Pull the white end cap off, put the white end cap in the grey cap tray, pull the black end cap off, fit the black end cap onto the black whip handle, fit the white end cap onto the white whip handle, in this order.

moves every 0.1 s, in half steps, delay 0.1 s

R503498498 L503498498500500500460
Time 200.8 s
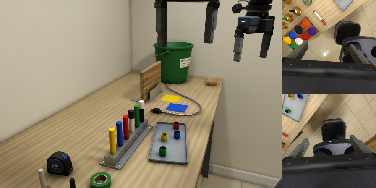C520 R590535434500600500589500545110e666486415 L527515374500600500589500545110e588483333

L501502509500500500460
L496510527500502500460
L489518548500504500500
R503500501 L484526569500506500460
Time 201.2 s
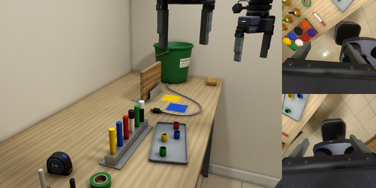C520 R591535434500600500589500545110e666486415 L526517378500600500590500544089e586483333

L481532583501506502466
L480536591501506502500
L479538594
L477540595502504499500
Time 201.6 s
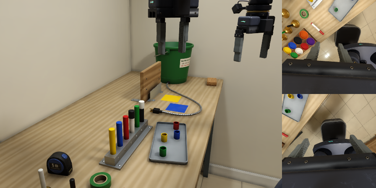C520 R591535434500600500589500545110e666486415 L521524396500600499592500540048e569486335

L477540595503506501500
L479542594501506502500
R503498498 L480542591501506502500
L480544591501506502500
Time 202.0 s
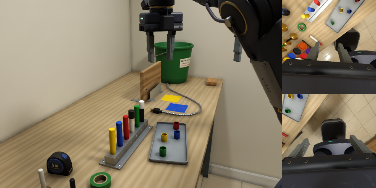C520 R590535434500600500589500545110e666486415 L516533417500600500593500537048e549495346

L480546588501506502500e449548578
L480548588500506500500
L479552587500506500500
L479554587501506502500
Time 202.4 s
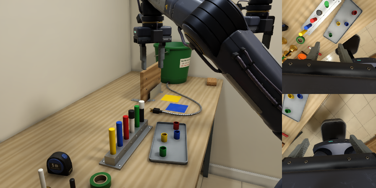C520 R590535434500600500589500545110e666486415 L510545439501600499595500532048e536508369

L480554581501506502500
L482558580501506502500
L482564577501506502500
L482568573501506502500
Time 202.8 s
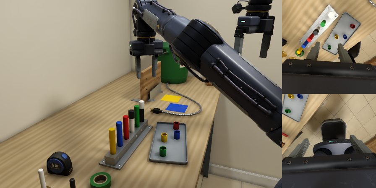C520 R590535434500600500589500545110e666486415 L507557455500600499596500528048e535516383

L482572563
L487580555501504502500
L490578538
L495570521
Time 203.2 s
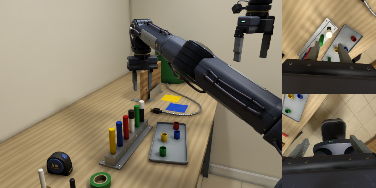C520 R590535434500600500589500545110e666486415 L503574469500600499597500525048e537529399

L497560507
L500552500e478520486
L502544499e481520486
L503532498e488512493
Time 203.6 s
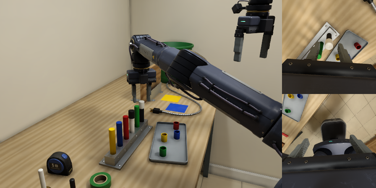C520 R590535434500600500589500545110e666486415 L502587470500600499597500525048e534535399

L504518499
hold
hold
hold
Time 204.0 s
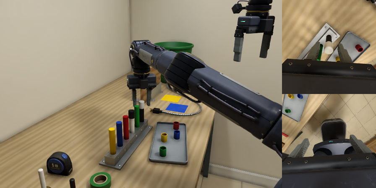C520 R590535434500600500589500545110e666486415 L502591471500600500597500525048e533537398

hold
hold
L503496498
L505496497
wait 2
L502498499500500500460
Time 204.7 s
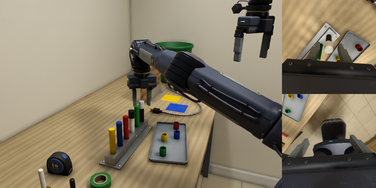C520 R590535434500600500589500545110e666486415 L503591470500600500597500525048e533536398

L502498499500500500460
L503498498500500500460
hold
L503498498500500500460
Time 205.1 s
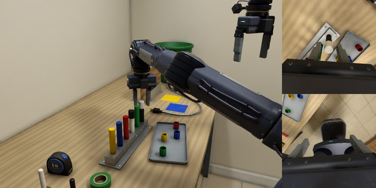C520 R590535434500600500589500545110e666486415 L503591470500600500597500525027e533536398

hold
L504498499
L504488499
L502476499
L502462499
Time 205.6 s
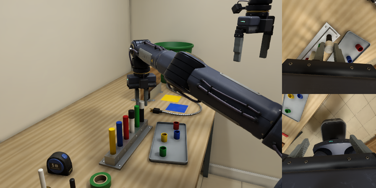C520 R590536434500600500589500545110e666486415 L502590470500600499597500525023e533536398

L502452499
L504450495
L508460490
L516474474
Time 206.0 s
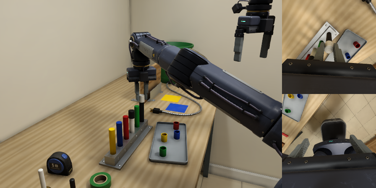C520 R591535434500600500589500545110e666486415 L503582470500600500597500525023e535534399

L533486453
L544498434502500499500
L554510420e475450399
L558524415e484456402
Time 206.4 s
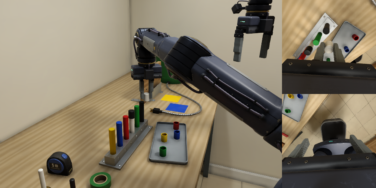C520 R590535434500600500589500545110e666486415 L508579461499600500597500525023e531524385

L561538412e494460410
L557548420e499470428
L551560429e500480442
L540566444e496492462
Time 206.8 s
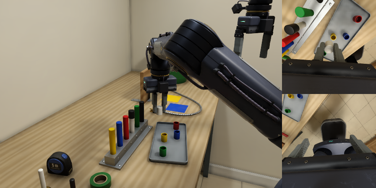C520 R590535434500600500589500545110e666486415 L520587443500600500597500525023e529515366

L526566463e492506481
L517556479e489512495
L509540489
L504526495
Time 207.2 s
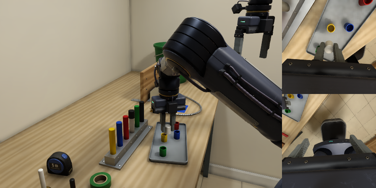C520 R590535434500600500589500545110e666486415 L526601434500600500597500525023e528515361

L503512498
hold
hold
hold
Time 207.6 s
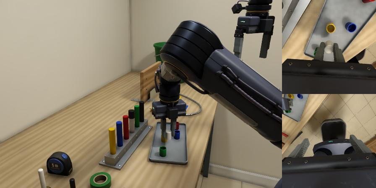C520 R590535434500600500589500545110e666486415 L526605434500600500597500525023e527516361

hold
hold
hold
L501500502
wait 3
L503514498
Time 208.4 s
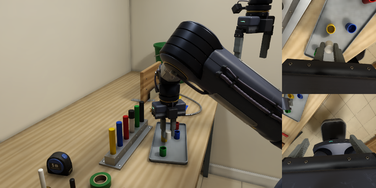C520 R590535434500600500589500545110e666486415 L526605434500600500597500525023e527516362

L504532495
L502538496
L502532499501498502500
L503522501
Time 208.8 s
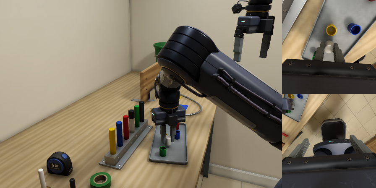C520 R590535434500600500589500545110e666486415 L526612434500600500597500526023e526519363

L504514499
L503506498
hold
hold
L502498499
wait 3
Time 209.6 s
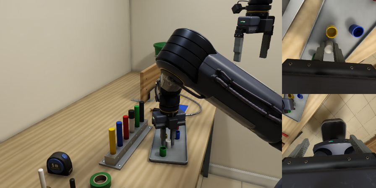C520 R590535434500600500589500545110e666486415 L526615434500600501597500526023e525520364

L503498501500500500525
hold
hold
hold
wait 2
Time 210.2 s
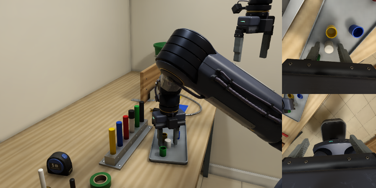C520 R590535434500600500589500545110e666486415 L526615434500600500597500526048e525520364

L503492498
L503476498
L499454498
L496430501
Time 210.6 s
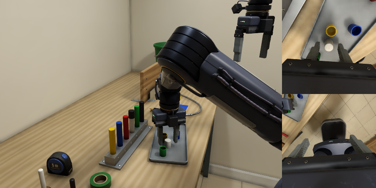C520 R590535434500600500589500545110e666486415 L527611434500600500597500526048e526519363

L485412506
L468406514e512484492
L450414519
L435426525
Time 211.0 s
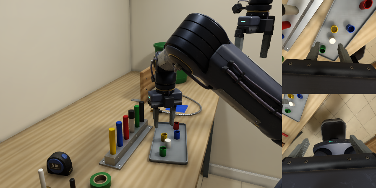C520 R591535434500600500589500545110e666486415 L521593436500600501597500526048e529513360

L425440532
L414454534
L413470535
L424494530
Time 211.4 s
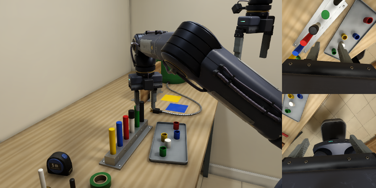C520 R590535434500600500589500545110e666486415 L504581443500600501597499526048e528517366

L441514523
L467536512
L492544503
L501538497e489516498
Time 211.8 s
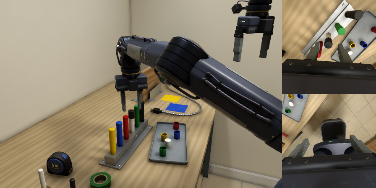C520 R590535434500600500589500545110e666486415 L493586447501600500597499526048e526525375

L503524498e491514497
L503512501
hold
hold
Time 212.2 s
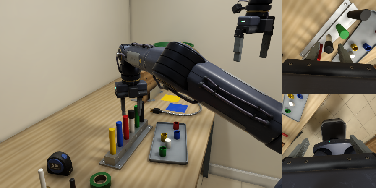C520 R590535434500600500589500545110e666486415 L493591447500600500597500526048e524527375

L503496498500500500460
L503496498500500500460
L502498499500500500460
hold
L503498501500500500465
hold
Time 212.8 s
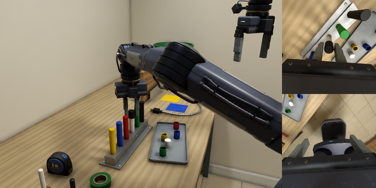C520 R590535434500600500589500545110e666486415 L493591447500600500597500526024e524527375

L504496499
L504486499
L503474498
L503460498
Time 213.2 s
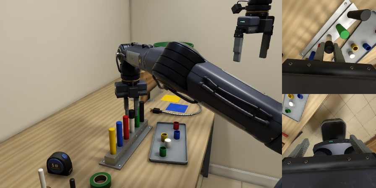C520 R590536434500600500589500545110e666486415 L493590447500600500597500526023e524527375

L503454498501500502500
L503456501
L505466504
L512472525
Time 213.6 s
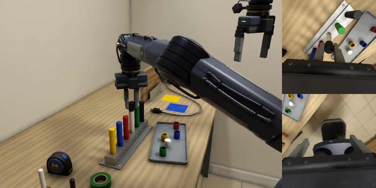C520 R591535434500600500589500545110e666486415 L493582447500600501597500526023e526524375

L522476550
L533486570
L537494579
L533504574
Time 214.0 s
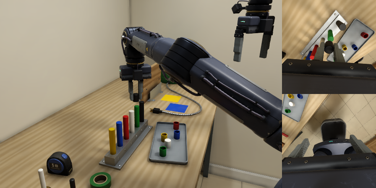C520 R590535434500600500589500545110e666486415 L498578459500600500597500526023e529526385

L526512560
L516518535
L509520513
L504514502
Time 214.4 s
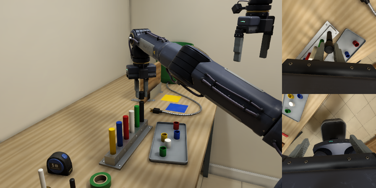C520 R590535434500600500589500545110e666486415 L502582470500600500597500526023e535533399

hold
L503500498
hold
hold
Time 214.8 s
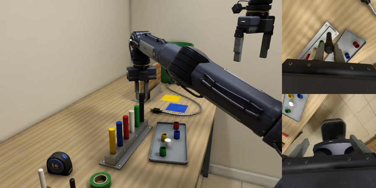C520 R590535434500600500589500545110e666486415 L502583470500600500597500526023e535533399

hold
L503502501498502501500
L503506501
L503508498
L502508496
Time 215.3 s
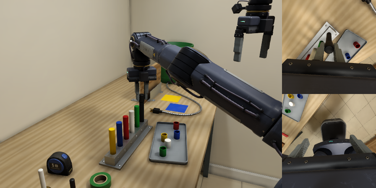C520 R590535434500600500589500545110e666486415 L502584470500600500597501525023e535533399

L502508499
L502510499
L503510498
L503508498
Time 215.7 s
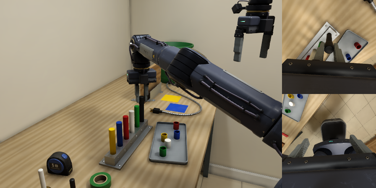C520 R590535434500600500589500545110e666486415 L502586470500600500597501525023e534534399

L502508499
L502512499
L502514499
L502514499
